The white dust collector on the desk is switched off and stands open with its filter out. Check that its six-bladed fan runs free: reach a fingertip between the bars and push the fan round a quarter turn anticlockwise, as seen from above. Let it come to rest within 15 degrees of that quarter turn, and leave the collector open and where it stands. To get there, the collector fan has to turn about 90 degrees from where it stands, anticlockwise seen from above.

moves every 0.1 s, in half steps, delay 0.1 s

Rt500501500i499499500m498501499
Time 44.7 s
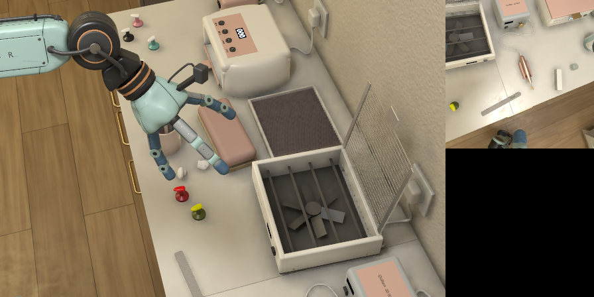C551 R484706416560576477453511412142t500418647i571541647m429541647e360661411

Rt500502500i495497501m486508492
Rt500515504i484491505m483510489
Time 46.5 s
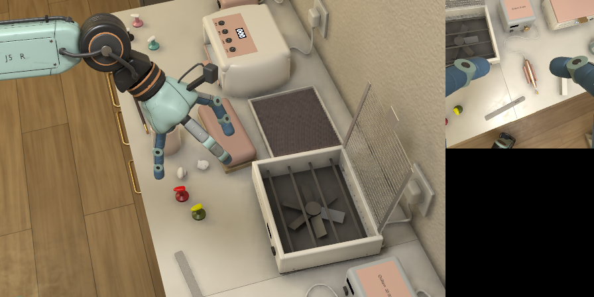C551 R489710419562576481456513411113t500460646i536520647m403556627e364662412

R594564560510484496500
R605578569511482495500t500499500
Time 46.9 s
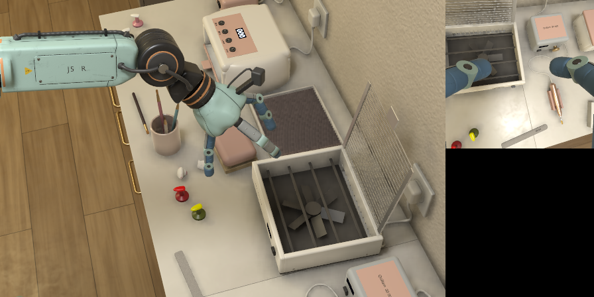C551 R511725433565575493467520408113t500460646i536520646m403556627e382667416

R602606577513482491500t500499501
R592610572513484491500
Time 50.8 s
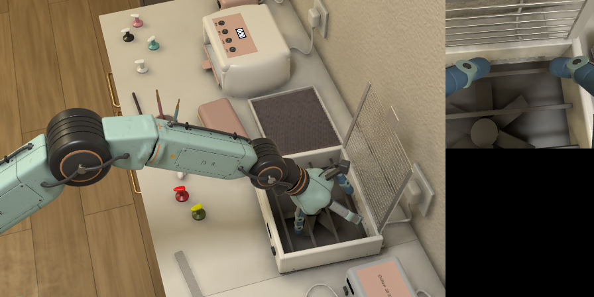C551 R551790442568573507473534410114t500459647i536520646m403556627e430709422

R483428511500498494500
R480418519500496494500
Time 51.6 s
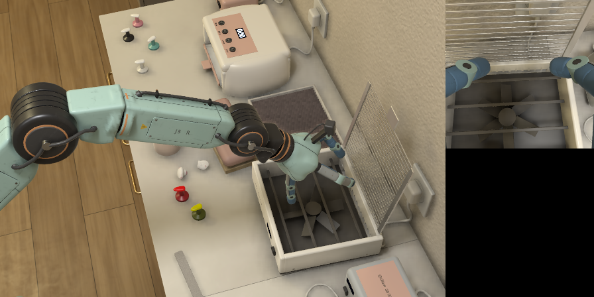C551 R545766447573568510478537410114t500459647i536520646m403556627e419695422

hold
R490492498t500480500i523513500m522487515
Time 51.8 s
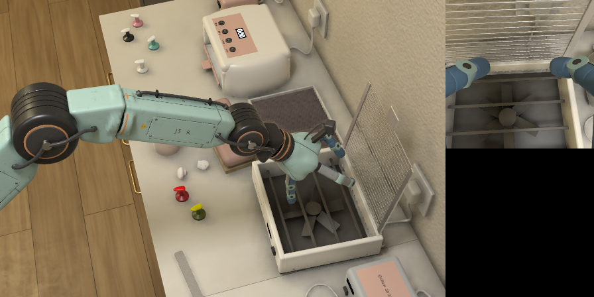C551 R545767447573568510478537410114t500459647i536520646m403556627e419695423

R477482496t500462500i533519500m529484520
R459466494t500465500i532519499m523487516
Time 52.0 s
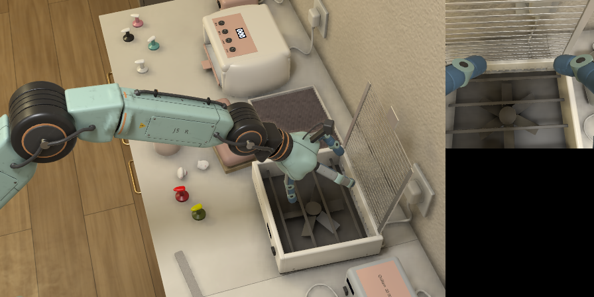C551 R544765447573568510478537410120t500449647i546526648m412551635e418694422

R445452491
R439444491500500503500t500491499i507504499m503498503
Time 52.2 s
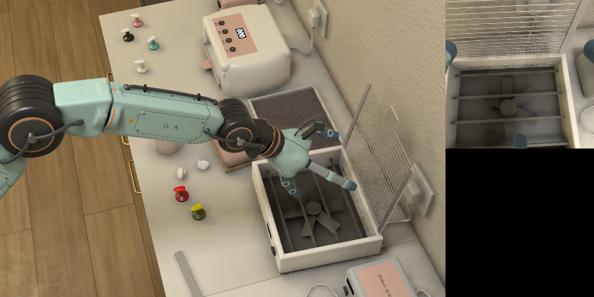C551 R539761446573568510479537410142t500424647i567539647m427542645e415690422

R439448491500500503500
R453460494
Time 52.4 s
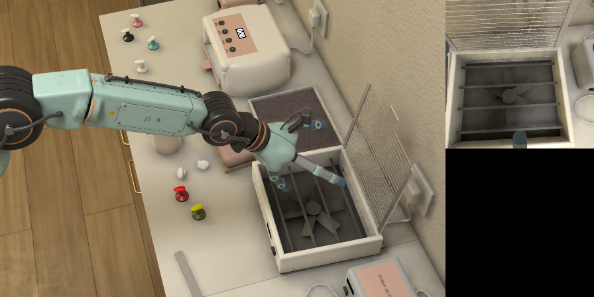C551 R532755445572568510478537410142t500419647i571541646m428542646e408684421

R470474498
R487490498
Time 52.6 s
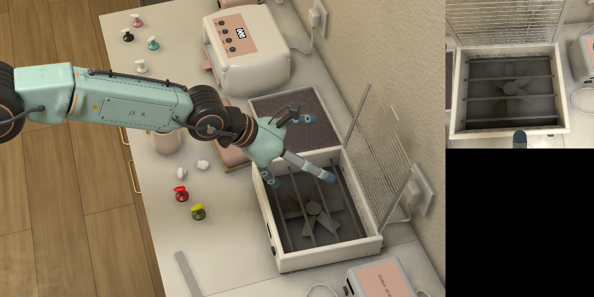C551 R527751445573568510478537410142t500418647i571541647m428541647e403679420

hold
hold
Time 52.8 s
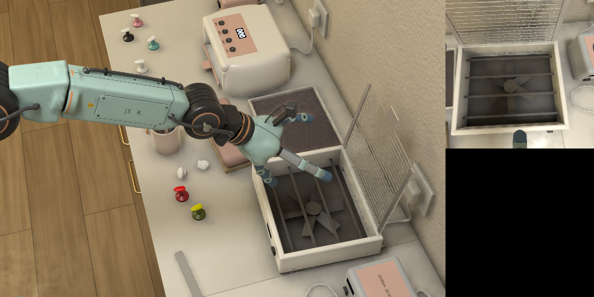C551 R526750445572568510478537410142t500418647i571541647m429541647e401678420

hold
hold
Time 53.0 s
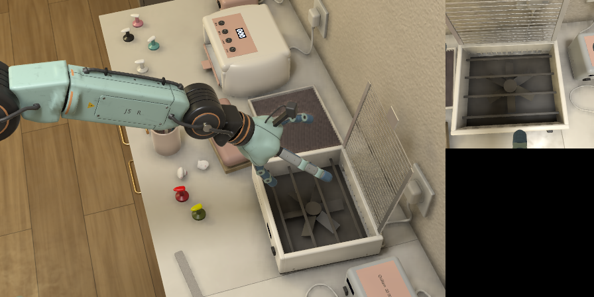C551 R527750444572568510478537410142t500418647i571541647m429541647e401678420

hold
hold
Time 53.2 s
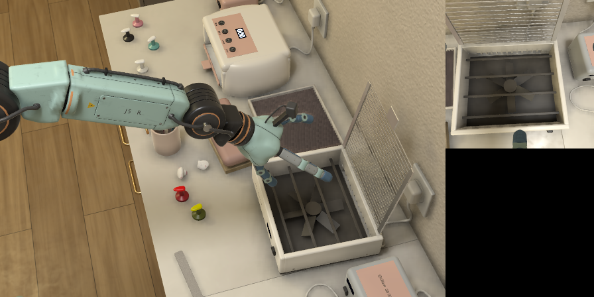C551 R527751445572568510478537410142t500418647i571541647m429541647e401678420

hold
hold
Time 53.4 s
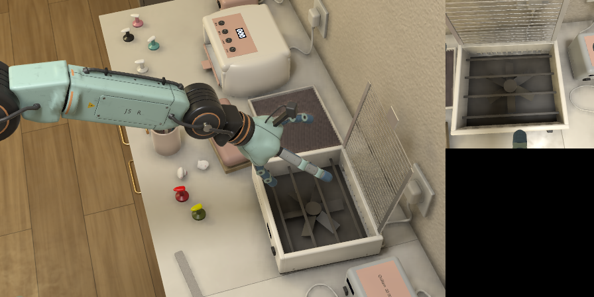C551 R527751445572568510478537410142t500418647i571541647m429541647e401678420

done
